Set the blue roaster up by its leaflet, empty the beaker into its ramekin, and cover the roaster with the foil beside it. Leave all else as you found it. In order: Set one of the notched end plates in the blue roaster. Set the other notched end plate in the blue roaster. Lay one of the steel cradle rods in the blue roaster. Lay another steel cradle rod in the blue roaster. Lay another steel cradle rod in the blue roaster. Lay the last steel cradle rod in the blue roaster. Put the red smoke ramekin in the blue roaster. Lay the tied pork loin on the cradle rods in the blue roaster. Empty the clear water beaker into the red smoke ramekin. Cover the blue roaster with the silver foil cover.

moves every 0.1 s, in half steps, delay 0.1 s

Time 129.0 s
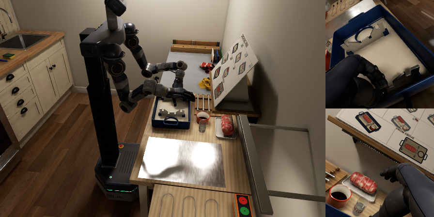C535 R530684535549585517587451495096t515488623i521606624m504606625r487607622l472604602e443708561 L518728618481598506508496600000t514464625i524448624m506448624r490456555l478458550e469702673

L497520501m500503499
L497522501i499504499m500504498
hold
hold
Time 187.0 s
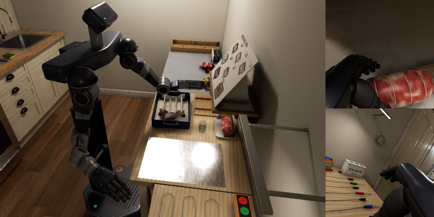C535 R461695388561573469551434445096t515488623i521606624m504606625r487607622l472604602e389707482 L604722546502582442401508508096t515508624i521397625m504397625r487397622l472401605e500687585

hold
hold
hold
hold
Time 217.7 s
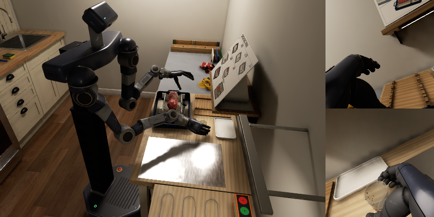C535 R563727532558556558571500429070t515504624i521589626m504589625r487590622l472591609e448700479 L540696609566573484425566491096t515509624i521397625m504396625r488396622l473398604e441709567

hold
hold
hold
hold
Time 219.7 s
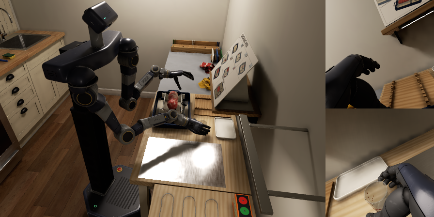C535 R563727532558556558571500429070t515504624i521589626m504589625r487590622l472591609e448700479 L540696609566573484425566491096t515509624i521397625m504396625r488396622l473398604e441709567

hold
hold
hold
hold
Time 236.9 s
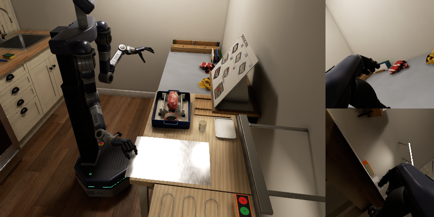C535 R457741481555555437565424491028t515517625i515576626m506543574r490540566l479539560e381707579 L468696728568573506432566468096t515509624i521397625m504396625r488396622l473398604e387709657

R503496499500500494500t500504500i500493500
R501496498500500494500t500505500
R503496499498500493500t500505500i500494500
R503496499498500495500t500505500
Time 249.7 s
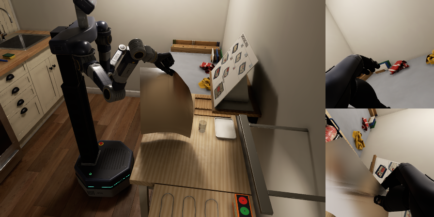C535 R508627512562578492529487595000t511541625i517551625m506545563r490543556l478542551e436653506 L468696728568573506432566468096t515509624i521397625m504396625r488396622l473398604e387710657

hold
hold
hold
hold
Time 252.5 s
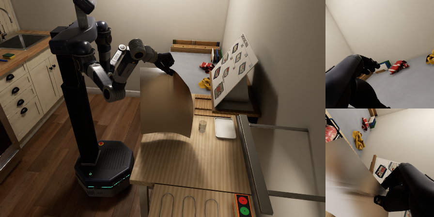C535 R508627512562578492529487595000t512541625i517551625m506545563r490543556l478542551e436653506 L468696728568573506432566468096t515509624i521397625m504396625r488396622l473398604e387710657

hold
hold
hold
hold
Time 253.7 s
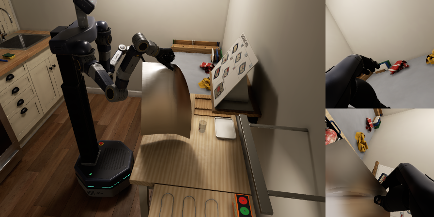C535 R510630533561578486529494595000t511541625i517551625m506545563r490543556l478542551e438655509 L468696728568573506432566468096t515509624i521397625m504396625r488396622l473398604e387709657

R503526578487498501500
R504532576487500501500
R504536574487500501500
R503542572487500501500e511514521
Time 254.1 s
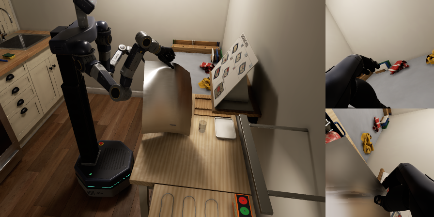C535 R512637550560577478529504596000t511541625i517551625m506545563r490543556l478542551e442658515 L468696728568573506432566468096t515509624i521397625m504396625r488396622l473398604e387709657

R502544569487500501500e509514521
R503544567487500501500e512512524
R504544570487500501500
R503540572485502501500
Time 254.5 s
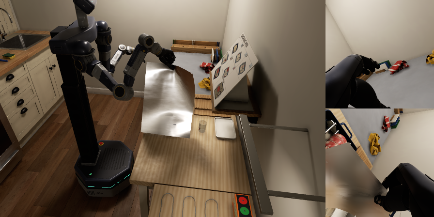C535 R513647565559575470529515595000t511541624i517551625m506545563r490543556l478542551e445661520 L468696728568573506432566468096t515509624i521397625m504396625r488396622l473398604e387709657

R504538574483502500500
R504538574482500502500
R503538572482500502500
R504540570482502502500
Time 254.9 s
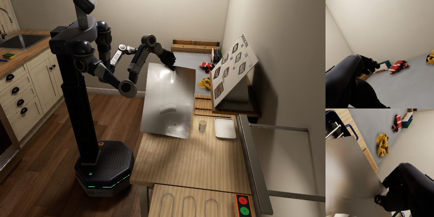C535 R514655581558571460530528591000t511542624i517551625m506545563r490543556l478542551e450661528 L468696728568573506432566468096t515509624i521397625m504396625r488396622l473398604e387709657

R505546568483502500500
R503550565483502500500
R502552563484502503500
R503554561484502503500
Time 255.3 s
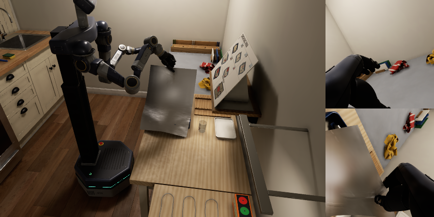C535 R515666596556565449531540586000t511542624i517551625m506545563r490543556l478542551e455660539 L468696728568573506432566468096t515509624i521397625m504396625r488396622l473398604e387709657

R502556558484500503500
R502558556485500501500
R502562552485502501500
R501564549485502501500
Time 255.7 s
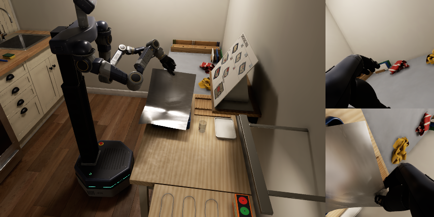C535 R517679609554559441531551580000t510542624i517551625m506545563r490543556l478542551e457661551 L468696728568573506432566468096t515509624i521397625m504396625r488396622l473398604e387709657

R502564548487500501500
R503564544487500501500
R502562541487500501500
R501562539489500502500
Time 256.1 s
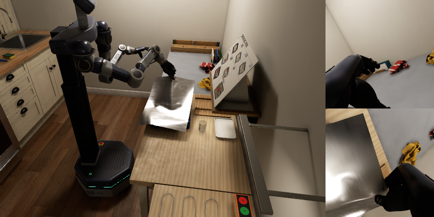C535 R517693619553553433531561573000t510542624i517551625m506545563r490543556l478542551e457663564 L468696728568573506432566468096t515509624i521397625m504396625r488396622l473398604e387709657

R500562534489500502500
R500558530489502502500
R501552526489502500500
R500548523491500501500
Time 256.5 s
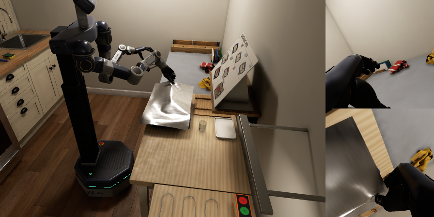C535 R518707627551547428531568566000t510542624i517551625m506545563r490543556l478542551e455664576 L468696729568573506432566468096t515509624i521397625m504396625r488396622l473398604e387709657

R499540519493498502500
R498522510
R497506501498500499500
hold
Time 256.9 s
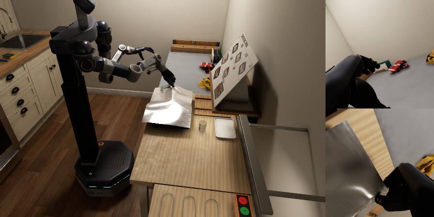C535 R518714631551544426530572563000t510543624i517551625m506545563r490543556l478542551e452664584 L468696729568573506432566468096t515509624i521397625m504396625r488396622l473398604e387709657

hold
hold
hold
hold
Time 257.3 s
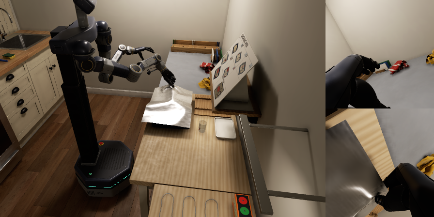C535 R518714630551543426531572563000t510543624i517551625m506545563r490543556l478542551e452664585 L468696728568573506432566468096t515509624i521397625m504396625r488396622l473398604e387709657

R499498497
hold
hold
R497498497
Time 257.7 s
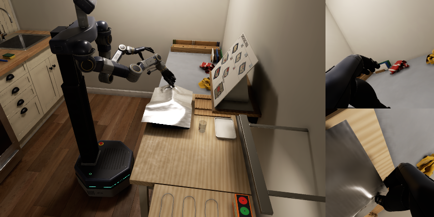C535 R518714630551543426531572563000t510543624i517551625m506545563r490543556l478542551e452664585 L468696728568573506432566468096t515509624i521397625m504396625r488396622l473398604e387709657

hold
hold
hold
hold
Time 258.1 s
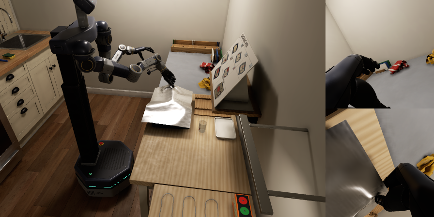C535 R518714630551543426531572563000t510543624i517551625m506545563r490543556l478542551e452664585 L468696728568573506432566468096t515509624i521397625m504396625r488396622l473398604e387709657

hold
hold
hold
hold
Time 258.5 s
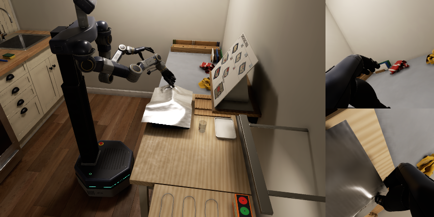C535 R518714630551543426531572563000t510543624i517551625m506545563r490543556l478542551e452665585 L468696728568573506432566468096t515509624i521397625m504396625r488396622l473398604e387709657

hold
hold
hold
hold
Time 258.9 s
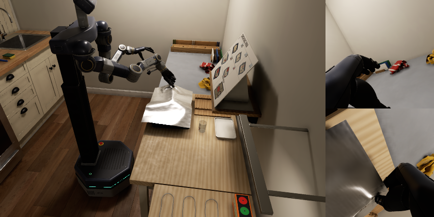C535 R518714630551543426531572563000t510543624i517551625m506545563r490543556l478542551e452665585 L468696728568573506432566468096t515509624i521397625m504396625r488396622l473398604e387709657

hold
hold
hold
hold
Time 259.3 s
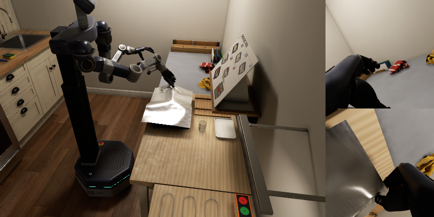C535 R518714630551543426531572563000t510543624i517551625m506545563r490543556l478542551e452664585 L468696728568573506432566468096t515509624i521397625m504396625r488396622l473398604e387709657

hold
hold
hold
hold
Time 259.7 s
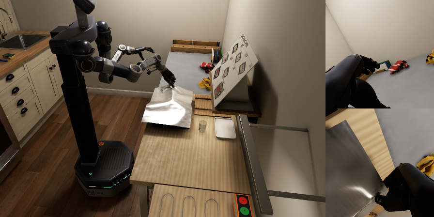C535 R518714630551543426531572563000t510543624i517551625m506545563r490543556l478542551e452664585 L468696728568573506432566468096t515509624i521397625m504396625r488396622l473398604e387709657

hold
hold
hold
hold
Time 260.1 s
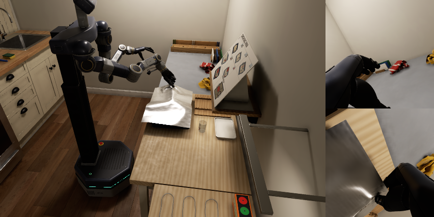C535 R518714630551543426531572563000t510543624i517551625m506545563r490543556l478542551e452664585 L468696728568573506432566468096t515509624i521397625m504396625r488396622l473398604e387709657

hold
hold
hold
hold
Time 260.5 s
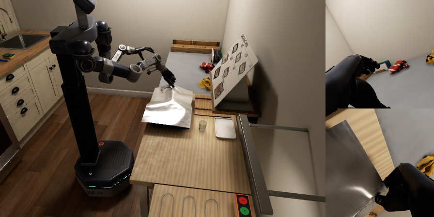C535 R518714630551543426531572563000t510543624i517551625m506545563r490543556l478542551e452664585 L468696728568573506432566468096t515509624i521397625m504396625r488396622l473398604e387709657

hold
hold
hold
hold
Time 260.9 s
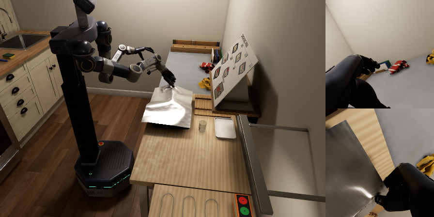C535 R518714630551543426531572563000t510543624i517551625m506545563r490543556l478542551e452664585 L468696728568573506432566468096t515509624i521397625m504396625r488396622l473398604e387709657

hold
hold
hold
hold
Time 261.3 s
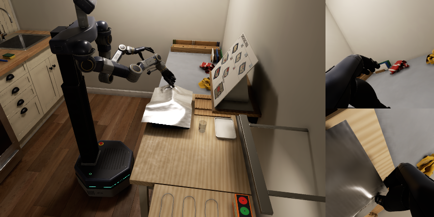C535 R518714630551543426531572563000t510543624i517551625m506545563r490543556l478542551e452664585 L468696728568573506432566468096t515509624i521397625m504396625r488396622l473398604e387709657

hold
hold
hold
hold
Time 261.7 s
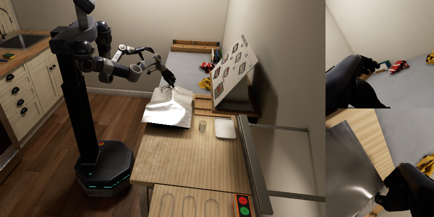C535 R518714630551543426531572563000t510543624i517551625m506545563r490543556l478542551e452664585 L468696728568573506432566468096t515509624i521397625m504396625r488396622l473398604e387709657

hold
hold
hold
hold
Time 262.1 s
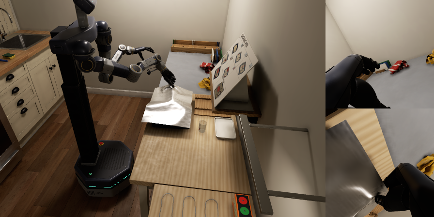C535 R518714630551543426531572563000t510543624i517551625m506545563r490543556l478542551e452664585 L468696728568573506432566468096t515509624i521397625m504396625r488396622l473398604e387709657

hold
hold
hold
hold
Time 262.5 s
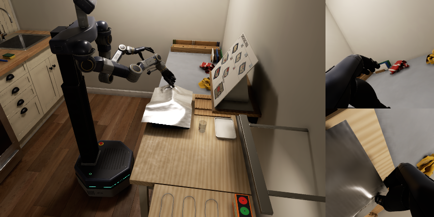C535 R518714630551543426531572563000t510543624i517551625m506545563r490543556l478542551e452664585 L468696728568573506432566468096t515509624i521397625m504396625r488396622l473398604e387709657

hold
hold
hold
hold
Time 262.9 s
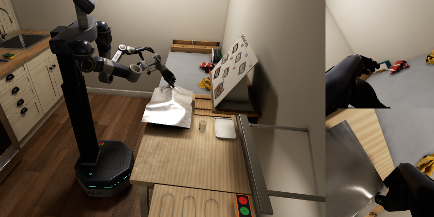C535 R518714630551543426531572563000t510543624i517551625m506545563r490543556l478542551e452664585 L468696728568573506432566468096t515509624i521397625m504396625r488396622l473398604e387709657

hold
hold
hold
hold
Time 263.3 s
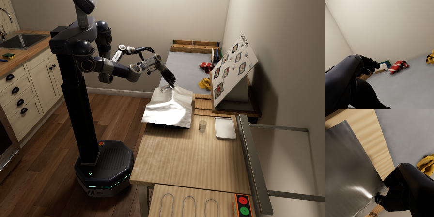C535 R518714630551543426531572563000t510543624i517551625m506545563r490543556l478542551e452664585 L468696728568573506432566468096t515509624i521397625m504396625r488396622l473398604e387709657

hold
hold
hold
hold
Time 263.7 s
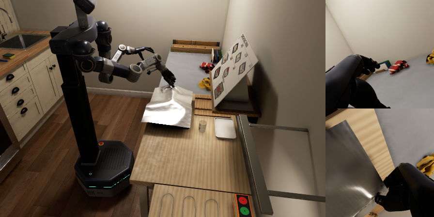C535 R518714630551543426531572563000t510543624i517551625m506545563r490543556l478542551e452664585 L468696728568573506432566468096t515509624i521397625m504396625r488396622l473398604e387709657

hold
hold
hold
hold
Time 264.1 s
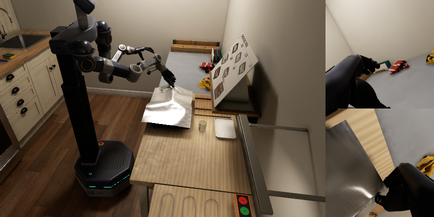C535 R518714630551543426531572563000t510543624i517551625m506545563r490543556l478542551e452664585 L468696728568573506432566468096t515509624i521397625m504396625r488396622l473398604e387709657

hold
hold
hold
hold
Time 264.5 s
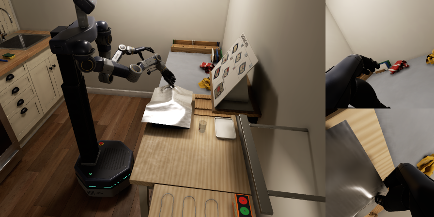C535 R518714630551543426531572563000t510543624i517551625m506545563r490543556l478542551e452664585 L468696728568573506432566468096t515509624i521397625m504396625r488396622l473398604e387709657

hold
hold
R501498498502496501500
R503498497502492501500
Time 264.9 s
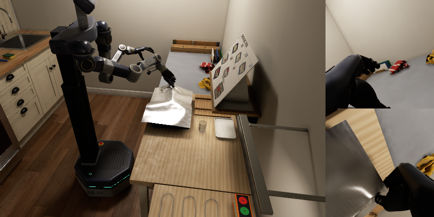C535 R518714630551543426530572563000t510543624i517551625m506545563r490543556l478542551e452664585 L468696728568573506432566468096t515509624i521397625m504396625r488396622l473398604e387709657

R504500495500492500500
R504500495500490500500
R503498497501490498500
R501498496501492498500
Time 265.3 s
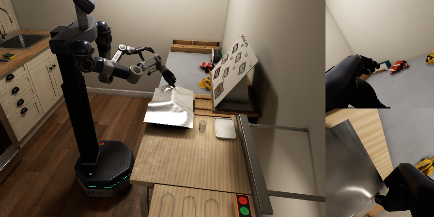C535 R520714630556544430526571565000t510543624i517551625m506545563r490543556l478542551e452665582 L468696728568573506432566468096t515509624i521397625m504396625r488396622l473398604e387709657

R501498498
R499498497
hold
hold
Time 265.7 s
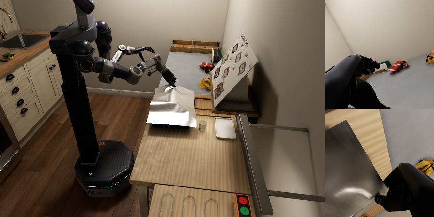C535 R521714630558544432524571566000t510543624i517551625m506545563r490543556l478542551e453666580 L468696728568573506432566468096t515509624i521397625m504396625r488396622l473398604e387709657

hold
hold
hold
R498498495
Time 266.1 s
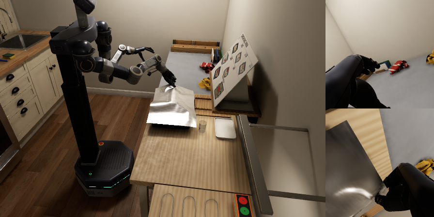C535 R521714630558544432524571566000t510543624i517551625m506545563r490543556l478542551e453666580 L468696728568573506432566468096t515509624i521397625m504396625r488396622l473398604e387709657

hold
hold
hold
hold
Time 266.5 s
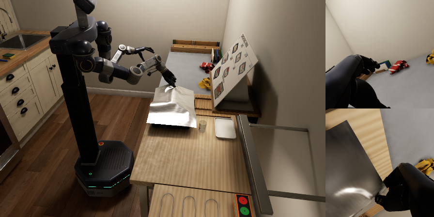C535 R521714630558544431524571566000t510543624i517551625m506545563r490543556l478542551e453666580 L468696728568573506432566468096t515509624i521397625m504396625r488396622l473398604e387709657

hold
hold
hold
hold
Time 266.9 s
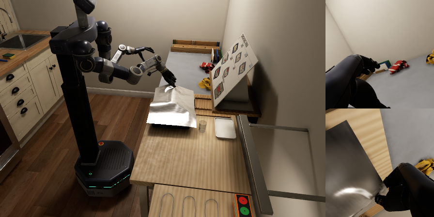C535 R521714630558544431524571566000t510543624i517551625m506545563r490543556l478542551e453666580 L468696728568573506432566468096t515509624i521397625m504396625r488396622l473398604e387709657

hold
hold
hold
hold
